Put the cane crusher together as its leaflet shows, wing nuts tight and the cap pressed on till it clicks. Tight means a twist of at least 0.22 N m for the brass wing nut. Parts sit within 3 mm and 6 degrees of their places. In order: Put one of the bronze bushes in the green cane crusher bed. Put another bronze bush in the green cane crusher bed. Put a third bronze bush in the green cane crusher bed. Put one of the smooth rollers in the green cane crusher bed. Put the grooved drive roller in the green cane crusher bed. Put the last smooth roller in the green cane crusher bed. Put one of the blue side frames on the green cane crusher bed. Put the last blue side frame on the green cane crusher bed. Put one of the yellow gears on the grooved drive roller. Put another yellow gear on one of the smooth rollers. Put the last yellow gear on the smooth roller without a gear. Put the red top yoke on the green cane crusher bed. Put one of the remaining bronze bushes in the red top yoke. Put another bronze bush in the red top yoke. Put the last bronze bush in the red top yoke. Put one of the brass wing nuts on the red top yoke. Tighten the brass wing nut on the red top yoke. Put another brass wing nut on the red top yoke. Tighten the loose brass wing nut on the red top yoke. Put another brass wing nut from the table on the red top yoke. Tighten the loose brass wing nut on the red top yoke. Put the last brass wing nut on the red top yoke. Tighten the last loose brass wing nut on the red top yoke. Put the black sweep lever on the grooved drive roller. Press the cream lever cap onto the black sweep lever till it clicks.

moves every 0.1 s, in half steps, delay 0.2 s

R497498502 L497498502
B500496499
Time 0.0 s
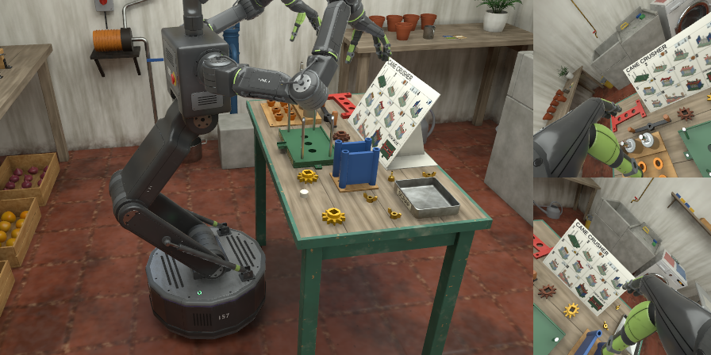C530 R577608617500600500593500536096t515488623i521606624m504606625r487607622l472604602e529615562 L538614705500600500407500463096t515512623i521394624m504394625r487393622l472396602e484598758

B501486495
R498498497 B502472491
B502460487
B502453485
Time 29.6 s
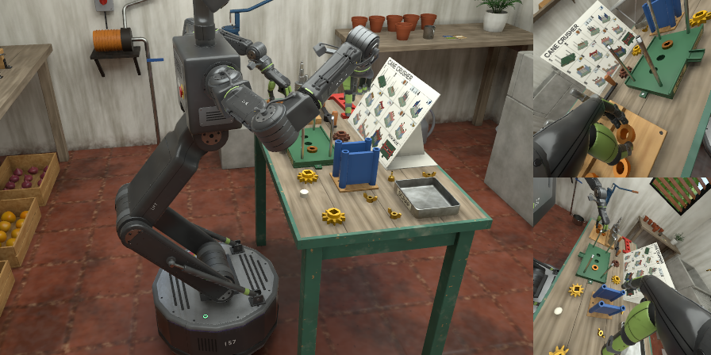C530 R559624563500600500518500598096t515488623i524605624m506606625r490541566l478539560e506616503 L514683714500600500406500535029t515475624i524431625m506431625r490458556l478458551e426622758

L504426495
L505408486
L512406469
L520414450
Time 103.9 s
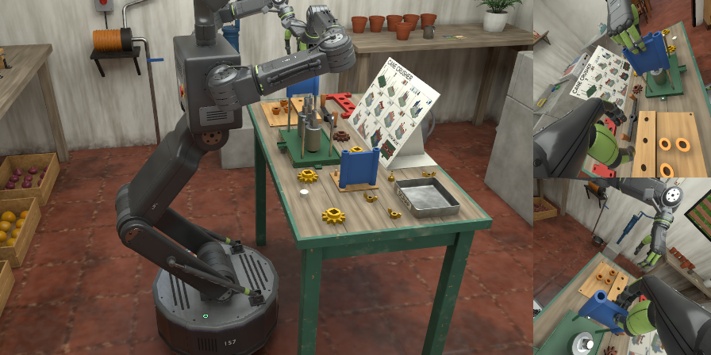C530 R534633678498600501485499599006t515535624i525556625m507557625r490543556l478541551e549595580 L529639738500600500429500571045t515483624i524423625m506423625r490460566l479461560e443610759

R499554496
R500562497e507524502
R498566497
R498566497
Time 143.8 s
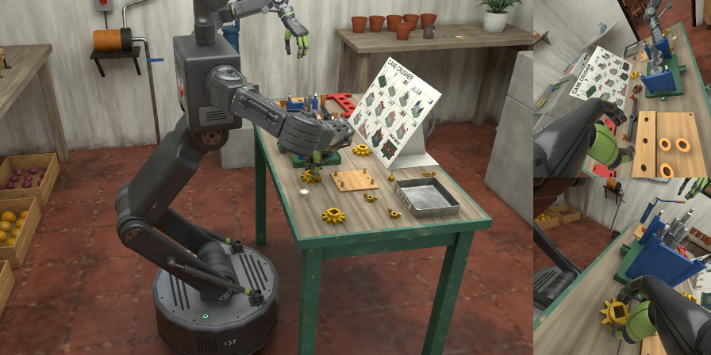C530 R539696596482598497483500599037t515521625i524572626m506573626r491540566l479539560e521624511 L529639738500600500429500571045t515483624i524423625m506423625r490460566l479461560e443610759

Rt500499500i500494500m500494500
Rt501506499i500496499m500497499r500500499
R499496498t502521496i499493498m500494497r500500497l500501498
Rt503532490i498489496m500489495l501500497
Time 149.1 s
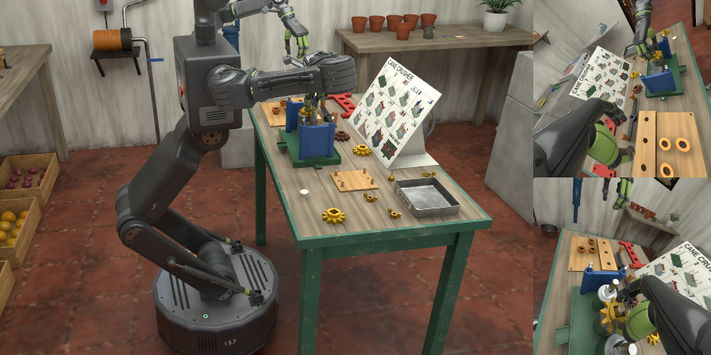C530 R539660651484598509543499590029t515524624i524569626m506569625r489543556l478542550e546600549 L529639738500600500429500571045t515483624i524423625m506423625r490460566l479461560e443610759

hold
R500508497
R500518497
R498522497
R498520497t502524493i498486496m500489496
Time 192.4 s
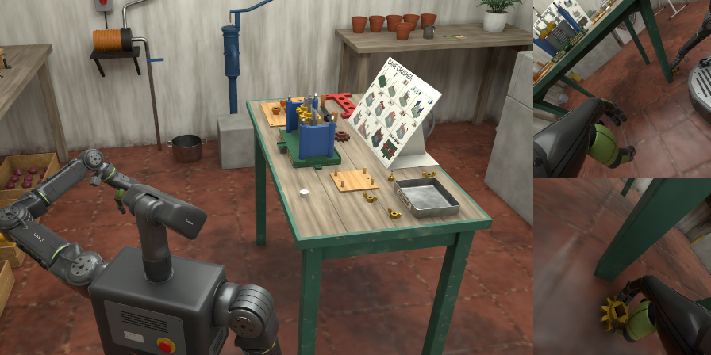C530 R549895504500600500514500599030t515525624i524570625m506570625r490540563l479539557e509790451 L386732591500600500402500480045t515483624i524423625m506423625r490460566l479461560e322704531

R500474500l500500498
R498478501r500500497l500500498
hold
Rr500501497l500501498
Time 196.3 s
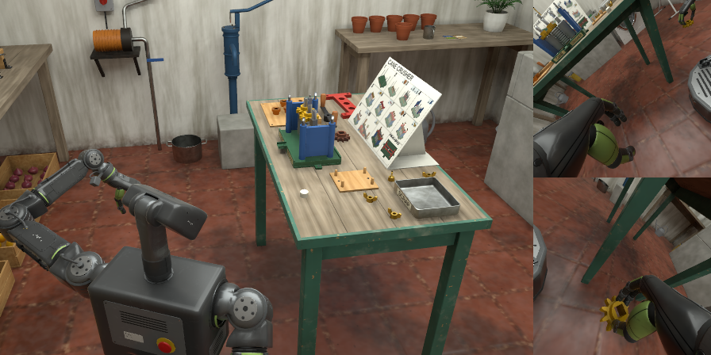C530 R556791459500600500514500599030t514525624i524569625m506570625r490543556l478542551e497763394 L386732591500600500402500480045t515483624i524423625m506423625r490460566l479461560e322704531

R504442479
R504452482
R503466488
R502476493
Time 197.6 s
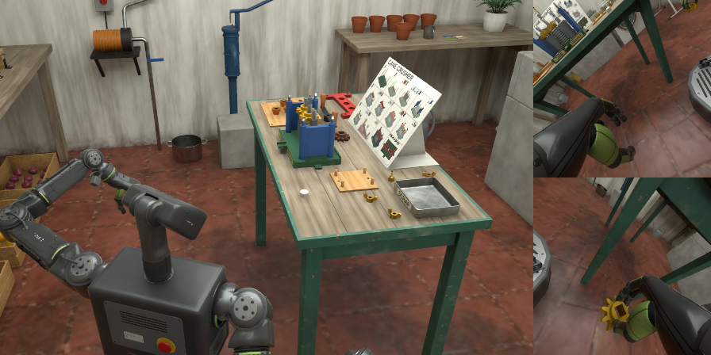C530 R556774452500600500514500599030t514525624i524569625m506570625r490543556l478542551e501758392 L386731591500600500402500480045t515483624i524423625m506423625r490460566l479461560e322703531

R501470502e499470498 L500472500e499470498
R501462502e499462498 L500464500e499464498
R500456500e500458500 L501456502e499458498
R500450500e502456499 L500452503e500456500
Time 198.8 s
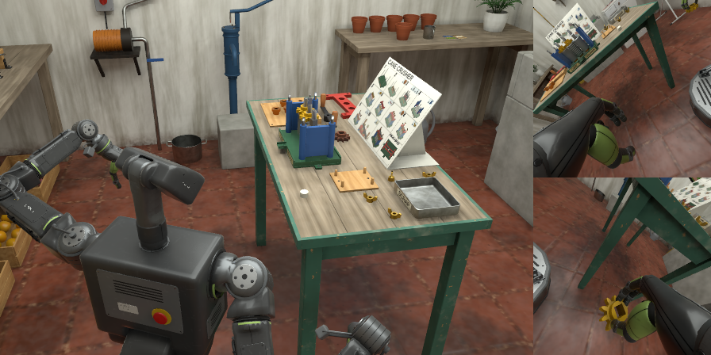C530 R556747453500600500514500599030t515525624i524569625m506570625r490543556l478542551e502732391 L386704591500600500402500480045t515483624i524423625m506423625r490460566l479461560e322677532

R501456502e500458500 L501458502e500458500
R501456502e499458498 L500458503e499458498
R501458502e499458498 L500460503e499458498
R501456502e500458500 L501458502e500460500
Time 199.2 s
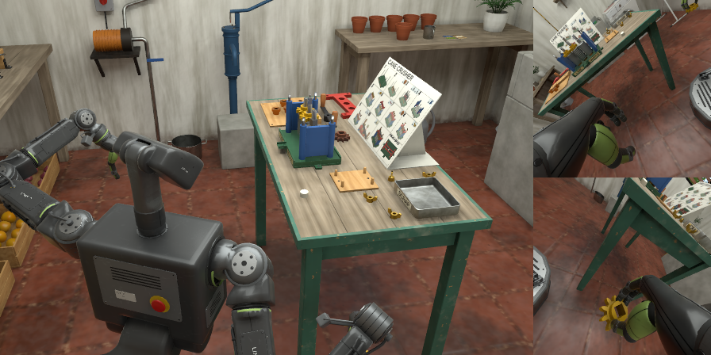C530 R556738452500600500514500599030t515525624i524569625m506570625r490543556l478542551e502723391 L386695591500600500402500480045t515483624i524423625m506423625r490460566l479461560e322668532

R500456500e498458501 L501456502e499458498
R500454503e500456500 L501456502e499456498
R500456503e499456498 L501456502e499458498
R501454502e500456500 L501456502e500458500
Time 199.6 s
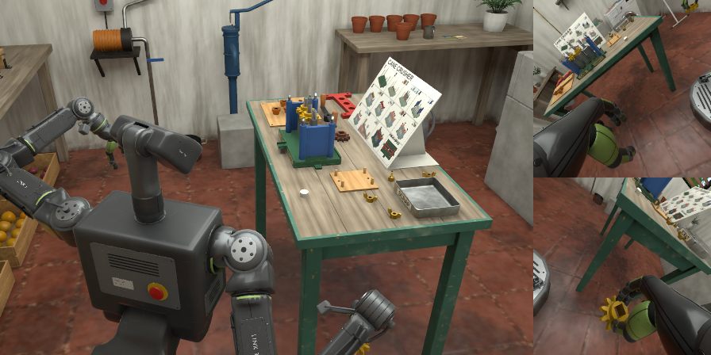C530 R556729453500600500514500599030t515525624i524569625m506570625r490543556l478542551e502714391 L386686591500600500402500480045t515483624i524423625m506423625r490460566l479461560e322659532

R500456500e498458501 L500460500e499458498
R501454502e500456500 L501456502e499456498
R501454502e500456500 L501454502e500456500
R501452502e500454500 L501454502e500456500
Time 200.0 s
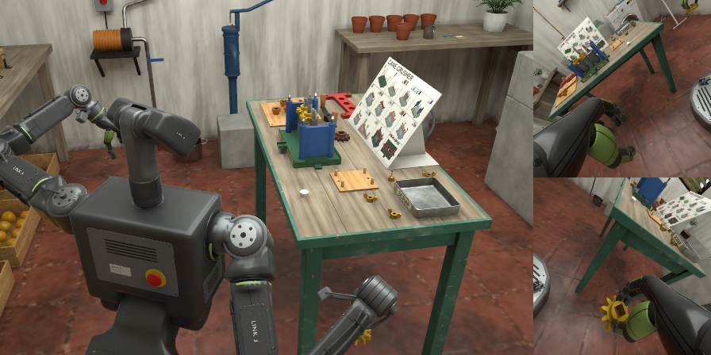C530 R556719453500600500514500599030t515525624i524569625m506570625r490543556l478542551e502705391 L386676591500600500402500480045t515483624i524423625m506423625r490460566l479461560e322649532

R501454502e499454498 L500456503e499456498
R501456502e499456498 L500456503e499456498
R500456500e499458498 L501456502e499456498
R500456500e500460500 L501460502e499460498
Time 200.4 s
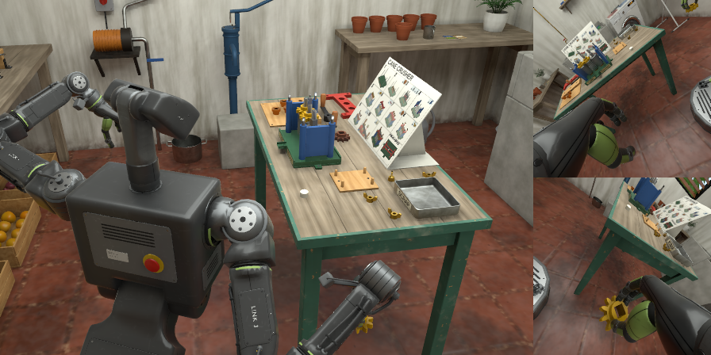C530 R556709453500600500514500599030t515525624i524569625m506570625r490543556l478542551e502695391 L386666591500600500402500480045t515483624i524423625m506423625r490460566l479461560e322639532

R501458502e500460500 L501460502e500460500
R501456502e500458500 L501458502e500458500
R501456502e500458500 L501458502e500458500
R501454502e500458500 L501456502e500458500
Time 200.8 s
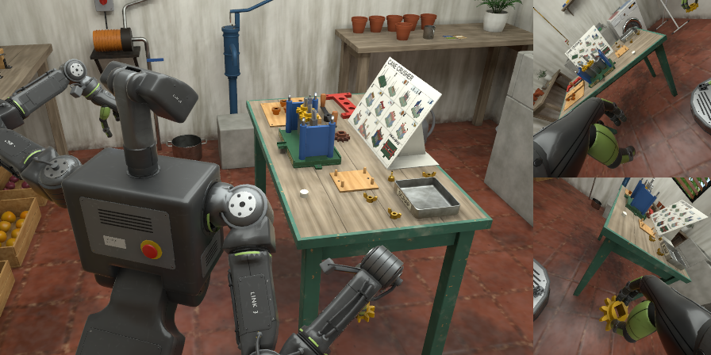C530 R556700452500600500514500599030t515525624i524569625m506570625r490543556l478542551e502686391 L386657591500600500402500480045t515483624i524423625m506423625r490460566l479461560e322630532

R500456503e500458500 L501456502e499458498
R500458503e499458498 L501458502e499458498
R501458502e499458498 L500460503e500460500
R501458502e498458501 L500460503e499458498
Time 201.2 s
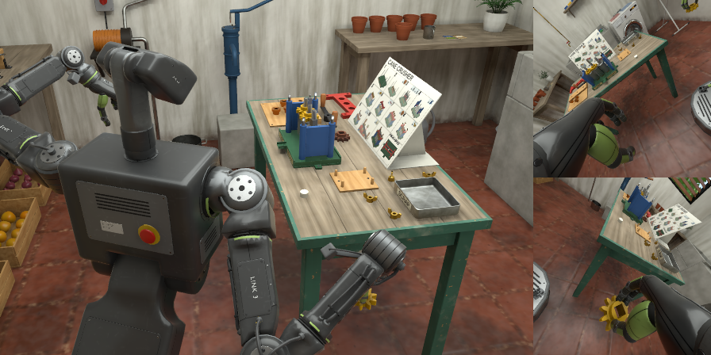C530 R556691453500600500514500599030t515525624i524569625m506570625r490543556l478542551e502677391 L386648591500600500402500480045t515483624i524423625m506423625r490460566l479461560e322621532

R501464502e494460502 L501468502e498458497
R501470502e494466502 L501474502e498466497
R501478502e497476500 L501478502e499476498
R500486500e500488500 L501484502e500486500
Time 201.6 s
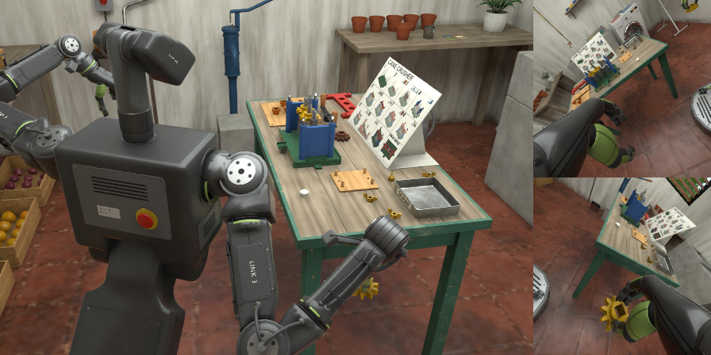C530 R556683453500600500514500599030t515525624i524569625m506570625r490543556l478542551e501668392 L386641591500600500402500480045t515483624i524423625m506423625r490460566l479461560e322612531

R500490500e500496500
Re502498499
hold
hold
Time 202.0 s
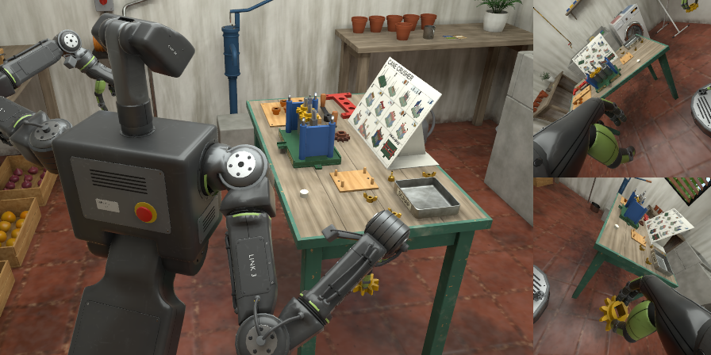C530 R556682453500600500514500599030t515525624i524569625m506570625r490543556l478542551e501666392 L386639591500600500402500480045t515483624i524423625m506423625r490460566l479461560e322611531

hold
hold
B502502498
B505505495
B509509490
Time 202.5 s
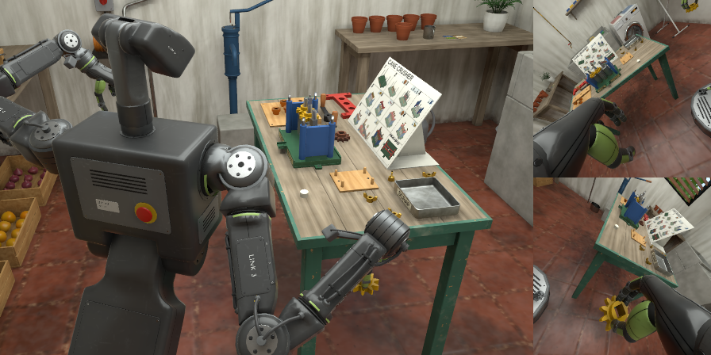C530 R556682452500600500515500599030t515525624i524569625m506570625r490543556l478542551e501666392 L386639591500600500402500480045t515483624i524423625m506423625r490460566l479461560e322611532

B513514485
B518518480
B521522477
B525526473
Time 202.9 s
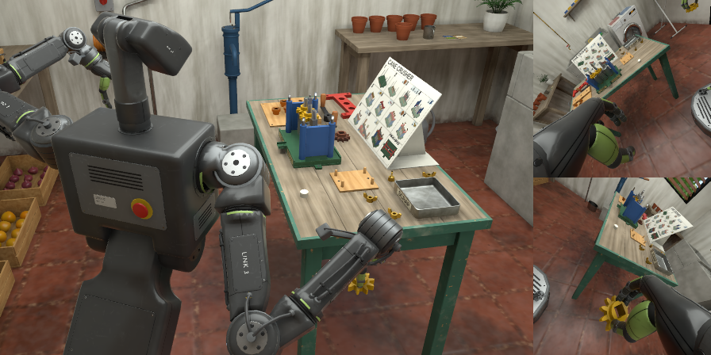C530 R552682454500600500519500598030t515525624i524569625m506570625r490543556l478542551e494666396 L388639600500600500401500485045t515483624i524423625m506423625r490460566l479461560e321611544

B529530468
B533533464
B536535461
B539538458
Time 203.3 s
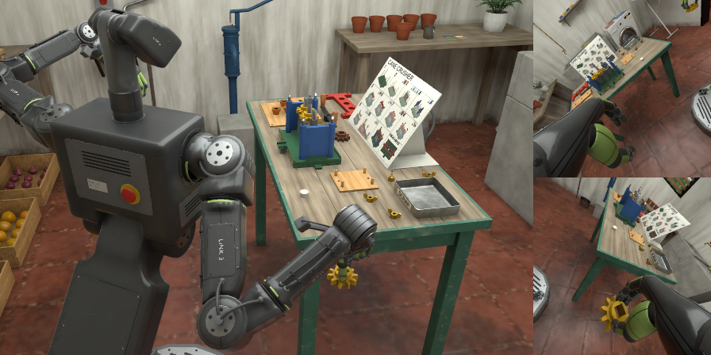C530 R542682459500600500528500596030t515525624i524569625m506570625r490543556l478542551e480666406 L393639619500600500400500494045t515483624i524423625m506423625r490460566l479461560e321611570

B541541455
B544544452
B547546449
B549547448
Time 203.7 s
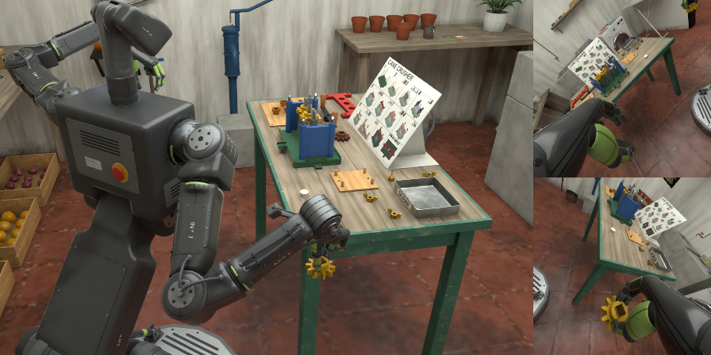C530 R530682467500600500541500591030t515525624i524569625m506570625r490543556l478542551e460666424 L404639646500600500400500508045t515483624i524423625m506423625r490460566l479461560e325611607

B551548446
B552549445
B553551443
B552551444
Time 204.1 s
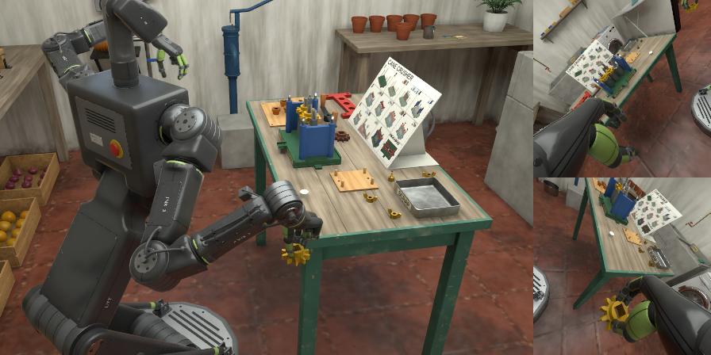C530 R516682480500600500555500583030t515525624i524569625m506570625r490543556l478542551e441666448 L421639677500600500403500524045t515483624i524423625m506423625r490460566l479461560e338611651

B552551444
B553551443
B553550444
B551549446
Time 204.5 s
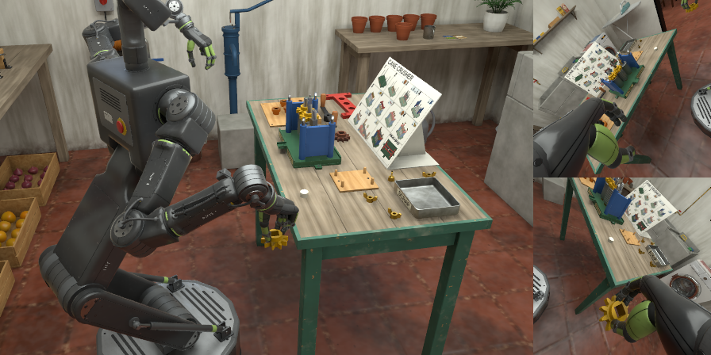C530 R504682495500600500569500573030t515525624i524569625m506570625r490543556l478542551e424666477 L444639705500600500408500540045t515483624i524423625m506423625r490460566l479461560e358611694

B550548447
B548547448
B546545450
B544543452
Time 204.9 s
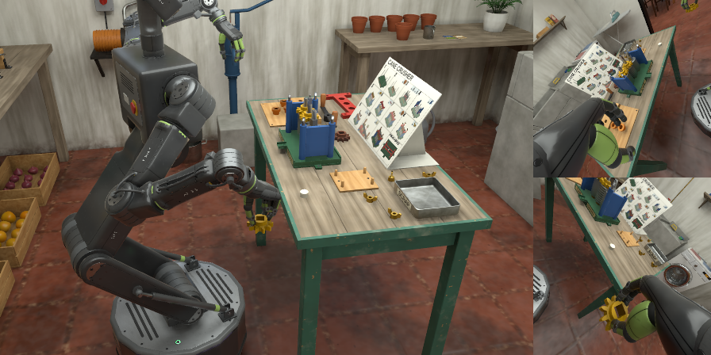C530 R496682511500600500580500561030t515525624i524569625m506570625r490543556l478542551e414666506 L471639729500600500416500554045t515483624i524423625m506423625r490460566l479461560e383611731

B542540455
B538538459
B535535462
B532532466
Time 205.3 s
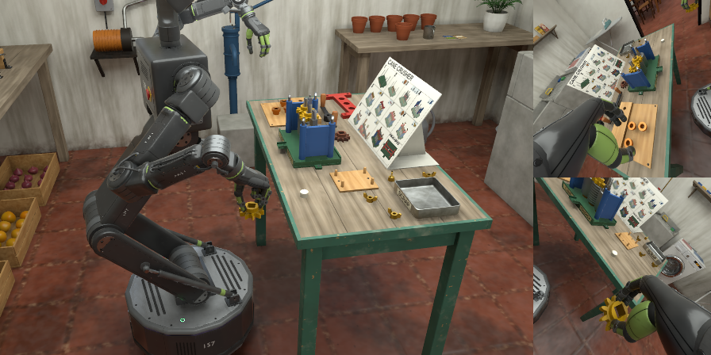C530 R491682525500600500587500549030t515525624i524569625m506570625r490543556l478542551e409666531 L496639744500600500424500565045t515483624i524423625m506423625r490460566l479461560e410611759

B529529469
B524525473
B520521477
B516517482
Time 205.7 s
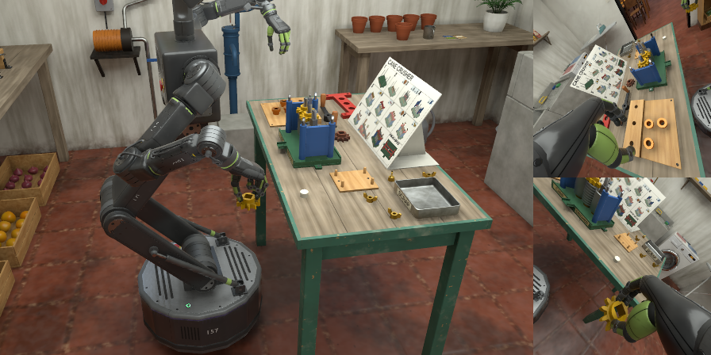C530 R489682536500600500591500540030t515525624i524569625m506570625r490543556l478542551e408666550 L515639753500600500431500572045t515483624i524423625m506423625r490460566l479461560e430611776

B513513486
B509508490
B504504495
hold
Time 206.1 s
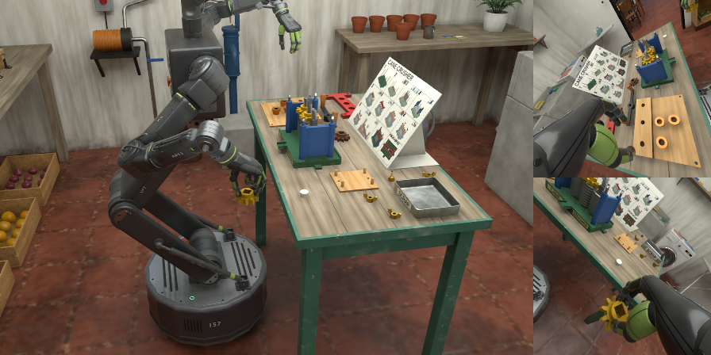C530 R488682541500600500593500536030t515525624i524569625m506570625r490543556l478542551e408666558 L524639757500600500434500575045t515483624i524423625m506423625r490460566l479461560e440611783

hold
hold
hold
hold
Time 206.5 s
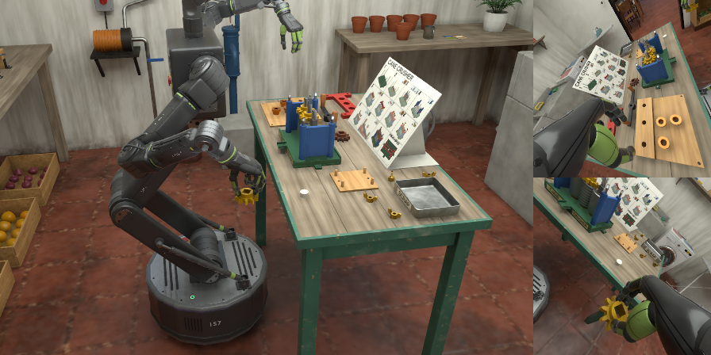C530 R487682540500600500593500536030t515525624i524569625m506570625r490543556l478542551e407666559 L524639756500600500435500576045t515483624i524423625m506423625r490460566l479461560e441611783

R515498504
R529498506
R548496507
R562496509
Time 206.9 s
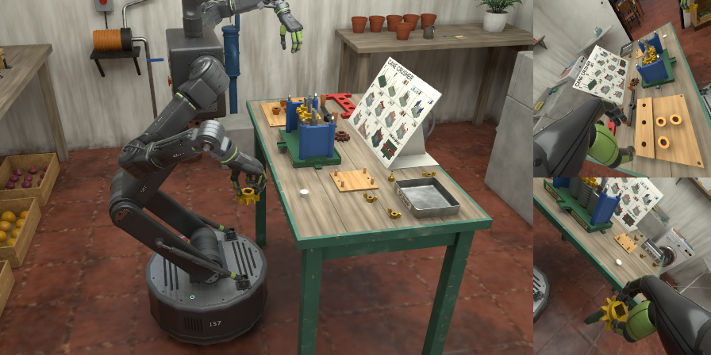C530 R490682541500600500593500536030t515525624i524569625m506570625r490543556l478542551e409667557 L524639756500600500435500576045t515483624i524423625m506423625r490460566l479461560e441611783

R578498511
R594498515
R603496517
R606496518
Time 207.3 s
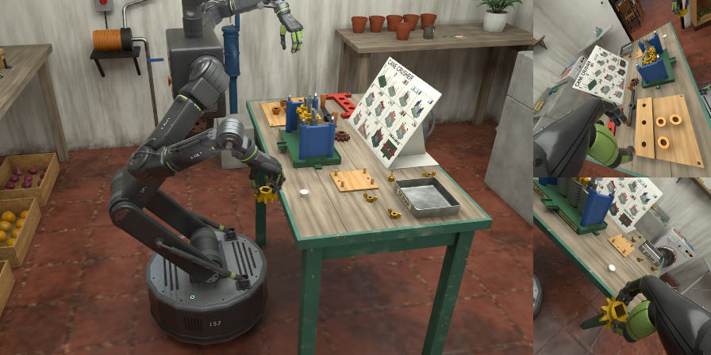C530 R507682544500600500593500536030t515525624i524569625m506570625r490543556l478542551e421667546 L524639756500600500435500576045t515483624i524423625m506423625r490460566l479461560e441611783

R608496517497500500500
R606496515
R608496517
R607496519
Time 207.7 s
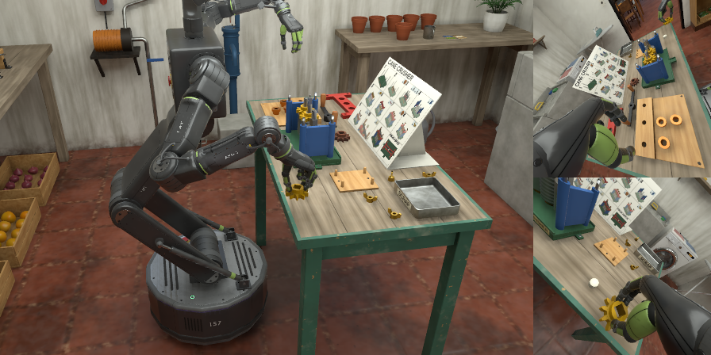C530 R530681548499600500593501537030t515525624i524569625m506570625r490543556l478542551e441663533 L524639756500600500435500576045t515483624i524423625m506423625r490460566l479461560e441611783

R604494519
R606490521
R597478532500504497500
R579462548500508497500
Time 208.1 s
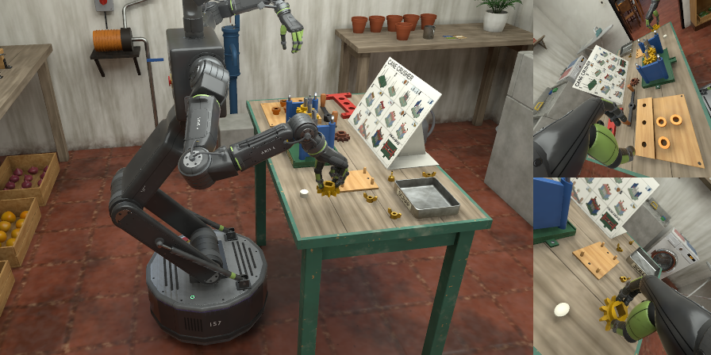C530 R553681552499600500593501537030t515525624i524569625m506570625r490543556l478542551e462653526 L525639756500600500435500576045t515483624i524423625m506423625r490460566l479461560e441611783

R545440564499516498500
R513426570499524498500
R489420576500526497500
R478420574500526497500
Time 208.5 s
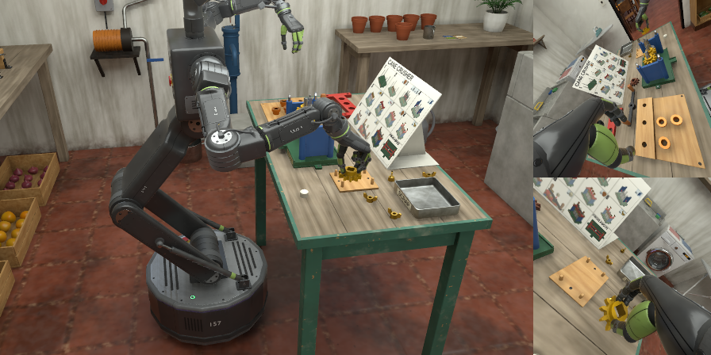C530 R564670565499600499596501526030t515525624i524569625m506570625r490543556l478542551e476636522 L525639756500600500435500576045t515483624i524423625m506423625r490460566l479461560e441611783

R474418575499526498500
R474420572500524500500e530360513
R474422575502524499500
R473428578502524499500
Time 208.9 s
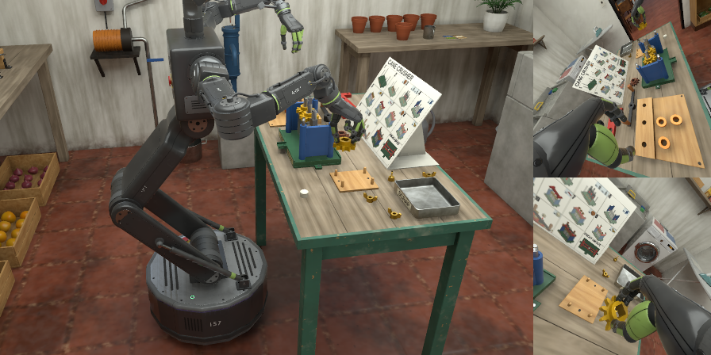C530 R559653581500600499600500508030t515525624i524569625m506569625r490543556l478542551e483610523 L525639756500600500435500576045t515483624i524423625m506423625r490460566l479461560e441611783

R471436584500526500500
R471448592500526500500
R469466598502526499500
R469484601502524499500
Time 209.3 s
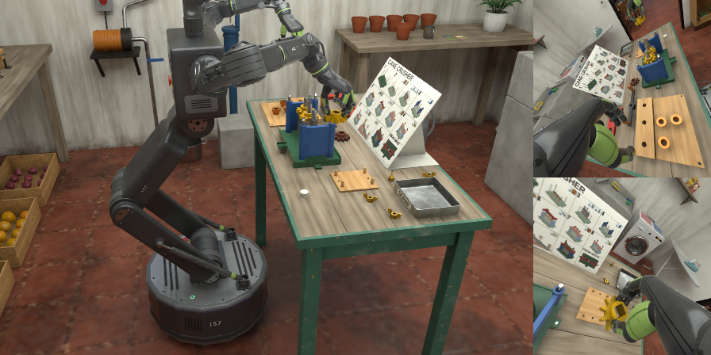C530 R553640600500600499599500490030t515525624i524569625m506569625r490543556l478542551e490581536 L525639756500600500435500576045t515483624i524423625m506423625r490460566l479461560e441610783

R469498601500522500500e555434606
R469506601500522500500e570468603
R471510594502522499500t503534487i497481494m499482493e575494593
R474514582502520499500e585526579
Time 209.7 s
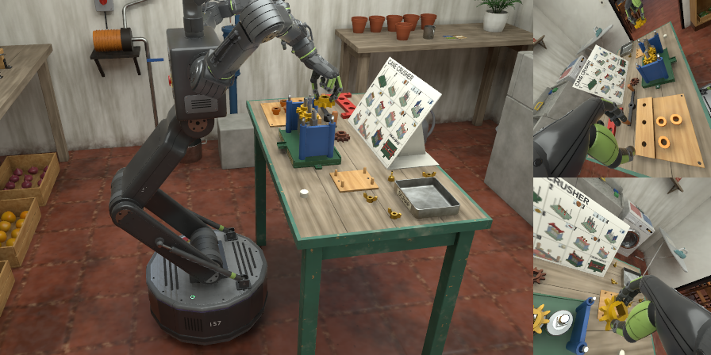C530 R546640622499600499596500473030t515525624i524569625m506569625r490543556l478542551e502566559 L525639757500600500435500576045t515483624i524423625m506423625r490460566l479461560e441611783

R480528557502512499500e588564551
R488540534502506499500e581584524
R494536512e551566512
R496526501e525536504
